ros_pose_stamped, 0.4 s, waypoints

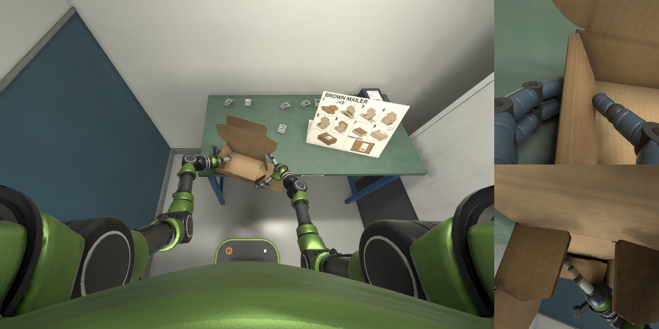R 531 -77 37, 39 77 -51, -92 29 -27, 126, tips 0 -100 129, 12 99 131, -12 98 131. L 630 129 34, 71 -35 -61, -36 -93 11, 30, tips 0 24 146, 12 -22 147, -12 -23 147. Base. Head 0 62. Camera 97 0 912, 47 0 -88, 0 -100 0
right_pose: {position: {x: 0.5306, y: -0.0766, z: 0.0366}, orientation: {x: -0.563, y: 0.660, z: 0.190, w: 0.459}}
right_gripper: {position: 0.1261}
right_thumb: {thumb_x: 0.0000, thumb_y: -0.1002, thumb_z: 0.1288}
right_index: {index_x: 0.0115, index_y: 0.0991, index_z: 0.1307}
right_middle: {middle_x: -0.0115, middle_y: 0.0982, middle_z: 0.1312}
left_pose: {position: {x: 0.6305, y: 0.1291, z: 0.0343}, orientation: {x: 0.885, y: -0.141, z: 0.424, w: 0.130}}
left_gripper: {position: 0.0296}
left_thumb: {thumb_x: 0.0000, thumb_y: 0.0243, thumb_z: 0.1457}
left_index: {index_x: 0.0115, index_y: -0.0219, index_z: 0.1466}
left_middle: {middle_x: -0.0115, middle_y: -0.0230, middle_z: 0.1469}
base: {forward: 0.0000, left: 0.0000, turn_left: 0.000}
head: {pan: 0.001, tilt: 1.082}

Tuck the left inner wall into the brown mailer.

right_pose: {position: {x: 0.5356, y: -0.0635, z: 0.0360}, orientation: {x: -0.561, y: 0.661, z: 0.190, w: 0.460}}
right_gripper: {position: 0.1256}
right_thumb: {thumb_x: 0.0000, thumb_y: -0.1005, thumb_z: 0.1286}
right_index: {index_x: 0.0115, index_y: 0.0998, index_z: 0.1301}
right_middle: {middle_x: -0.0115, middle_y: 0.0992, middle_z: 0.1300}
left_pose: {position: {x: 0.6300, y: 0.1294, z: 0.0331}, orientation: {x: 0.882, y: -0.142, z: 0.430, w: 0.133}}
left_gripper: {position: 0.0270}
left_thumb: {thumb_x: 0.0000, thumb_y: 0.0235, thumb_z: 0.1455}
left_index: {index_x: 0.0115, index_y: -0.0207, index_z: 0.1465}
left_middle: {middle_x: -0.0115, middle_y: -0.0208, middle_z: 0.1464}
base: {forward: -0.0001, left: 0.0001, turn_left: 0.000}
